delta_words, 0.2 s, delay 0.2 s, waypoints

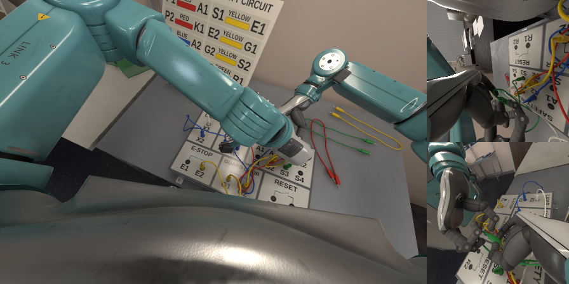R 200 363 167, 6 47 -88, -92 37 14, 1, tips 19 34 107, 19 57 107, 6 44 63. L 198 339 167, 39 71 59, -74 -15 66, 9, tips 18 -30 106, 18 -64 107, 7 -43 74. Base. Camera 1354, 0 90 44, 100 0 0

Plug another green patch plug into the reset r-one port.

R right 0 close 1t501507497i501494496m500500500 L close 8t500496500i501507500m500500499 B500500500
